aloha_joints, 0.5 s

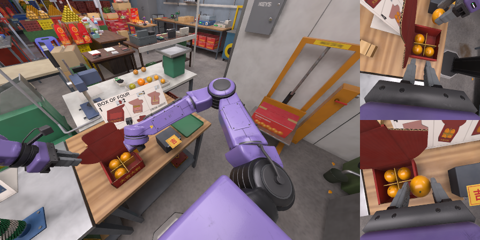R joints 104 37 69 117 44 81 60, 505 -81 954, 45 4 -89, 7 -100 -1, 54. L joints 107 51 74 97 99 77 -66, 537 141 1033, 4 -48 -88, -99 -11 1, 24. Torso joints 763. Base. Head -38 46. Camera 114 -50 1480, 54 -43 -72, -62 -79 0
[1.871, 0.889, 1.296, 1.692, 1.726, 1.343, -1.156, 0.26, 1.822, 0.639, 1.204, 2.045, 0.769, 1.406, 1.052, 0.58, 0.763, 0.000, 0.000, 0.000, -0.666, 0.806]

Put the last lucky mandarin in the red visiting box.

[1.871, 0.889, 1.296, 1.693, 1.726, 1.342, -1.155, 0.26, 1.673, 0.397, 1.150, 1.932, 0.584, 1.366, 1.252, 0.55, 0.763, 0.000, 0.000, 0.000, -0.666, 0.806]
